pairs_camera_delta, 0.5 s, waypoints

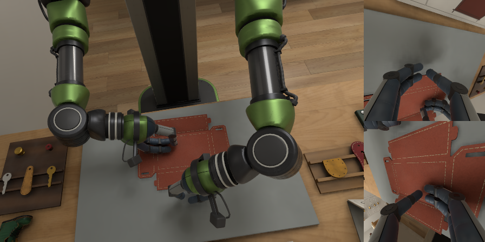R -34 59 607, 60 34 72, -79 40 47, 3, tips 0 -12 145, 12 8 145, -12 8 145. L 12 164 523, -30 51 81, -95 -4 -32, 6, tips 0 12 145, 12 -11 147, -12 -11 147. Base. Camera 580, -8 -49 -87

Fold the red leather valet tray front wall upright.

R: position x=+6 y=-5 z=+3 rotation rx=+0.2 ry=-0.2 rz=-0.4 grip=+14 thumb thumb_x=+0 thumb_y=+0 thumb_z=+1 index index_x=+0 index_y=+14 index_z=+4 middle middle_x=+0 middle_y=+15 middle_z=+5 | L: position x=-1 y=-4 z=-11 rotation rx=-0.4 ry=-0.1 rz=-0.2 grip=+1 thumb thumb_x=+0 thumb_y=+0 thumb_z=+0 index index_x=+0 index_y=+0 index_z=+0 middle middle_x=+0 middle_y=-1 middle_z=-1 | base forward=+1 left=+0 turn_left=+0.0
